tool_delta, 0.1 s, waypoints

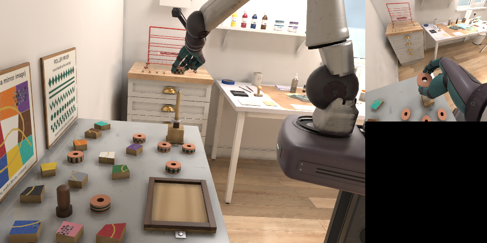R 1 168 1075, -49 80 34, 56 0 83, 39, tips 15 20 124, 23 73 125, 7 75 125, -10 43 56, -22 42 51. Base. Camera 453, 3 33 94, 100 -9 0

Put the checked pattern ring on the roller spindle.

R438502507504500495486t501517497i499491498m500492498r500500500l500500500 B500499500
